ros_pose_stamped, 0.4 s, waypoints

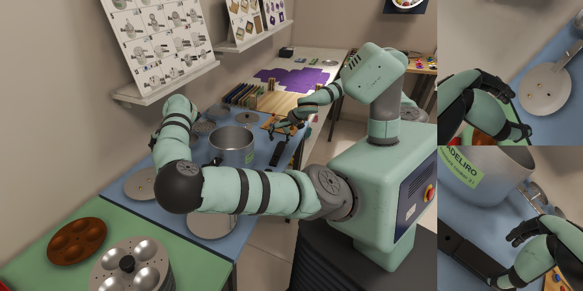R 499 -121 71, -1 -1 -100, 91 40 -1, 54, tips 13 6 105, 18 72 106, 3 73 105. L 539 388 217, 0 0 -100, -91 -42 0, 44, tips 12 -11 105, 17 -67 105, 3 -68 105. Base. Camera -109 621 685, 68 -47 -56, -59 -80 -5
right_pose: {position: {x: 0.4993, y: -0.1207, z: 0.0705}, orientation: {x: -0.546, y: -0.838, z: 0.007, w: 0.002}}
right_gripper: {position: 0.0536}
right_thumb: {thumb_x: 0.0127, thumb_y: 0.0063, thumb_z: 0.1045}
right_index: {index_x: 0.0177, index_y: 0.0724, index_z: 0.1056}
right_middle: {middle_x: 0.0035, middle_y: 0.0726, middle_z: 0.1052}
left_pose: {position: {x: 0.5391, y: 0.3883, z: 0.2166}, orientation: {x: -0.843, y: 0.538, z: -0.001, w: 0.002}}
left_gripper: {position: 0.0440}
left_thumb: {thumb_x: 0.0121, thumb_y: -0.0108, thumb_z: 0.1048}
left_index: {index_x: 0.0175, index_y: -0.0673, index_z: 0.1053}
left_middle: {middle_x: 0.0032, middle_y: -0.0675, middle_z: 0.1053}
base: {forward: 0.0000, left: 0.0000, turn_left: 0.000}

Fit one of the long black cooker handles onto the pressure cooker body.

right_pose: {position: {x: 0.4990, y: -0.1163, z: 0.0699}, orientation: {x: -0.544, y: -0.839, z: 0.005, w: 0.003}}
right_gripper: {position: 0.0541}
right_thumb: {thumb_x: 0.0127, thumb_y: 0.0060, thumb_z: 0.1046}
right_index: {index_x: 0.0177, index_y: 0.0721, index_z: 0.1056}
right_middle: {middle_x: 0.0034, middle_y: 0.0734, middle_z: 0.1052}
left_pose: {position: {x: 0.5389, y: 0.3883, z: 0.2167}, orientation: {x: -0.843, y: 0.538, z: -0.001, w: 0.002}}
left_gripper: {position: 0.0439}
left_thumb: {thumb_x: 0.0122, thumb_y: -0.0109, thumb_z: 0.1048}
left_index: {index_x: 0.0174, index_y: -0.0666, index_z: 0.1053}
left_middle: {middle_x: 0.0033, middle_y: -0.0667, middle_z: 0.1053}
base: {forward: -0.0001, left: 0.0005, turn_left: 0.000}
